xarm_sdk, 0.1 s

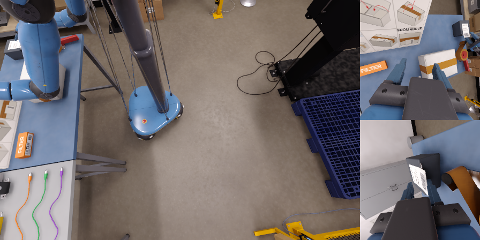R 720 -314 948, 87 0 -50, -50 -1 -87, 36. L 628 226 1138, 35 -41 -84, -36 -89 28, 70. Base. Camera -252 689 1692, -1 -33 -94, -99 15 -4
right.set_servo_cartesian([719.9, -314.0, 947.6, -119.7, -0.4, -89.5])
right.set_gripper_position(327)
left.set_servo_cartesian([628.4, 225.8, 1138.4, 161.4, -27.6, -13.5])
left.set_gripper_position(634)
base.move(0.0, 0.0, 0.0)

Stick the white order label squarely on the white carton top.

right.set_servo_cartesian([720.1, -314.0, 948.2, -119.7, -0.3, -89.5])
right.set_gripper_position(1)
left.set_servo_cartesian([627.8, 226.0, 1138.7, 161.4, -27.6, -13.5])
base.move(0.0, 0.2, 0.0)
